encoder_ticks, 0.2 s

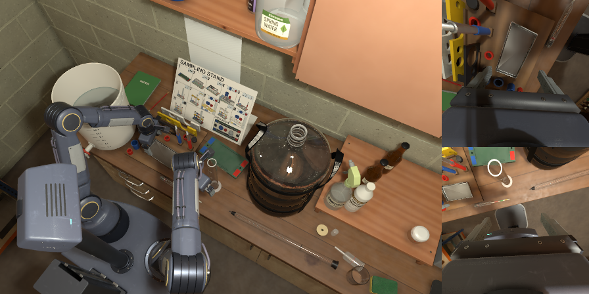R joints 6 -3 38 112 -21 76 44, 328 -145 343, 14 -2 -99, -14 -99 0, 110. L joints -7 31 -3 105 -24 47 -56, 453 193 138, 2 -2 -100, -97 -23 -1, 101. Torso joints 580. Base. Camera 8 -456 1448, 39 25 -89, 51 -86 -2
2121,2010,2475,3318,1810,2913,2544,110,1974,2398,2013,3248,1773,2577,1410,101,580,0,0,2048

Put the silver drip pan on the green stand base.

2121,2009,2475,3318,1811,2914,2544,110,2003,2459,2034,3234,1725,2546,1290,98,580,0,0,2048
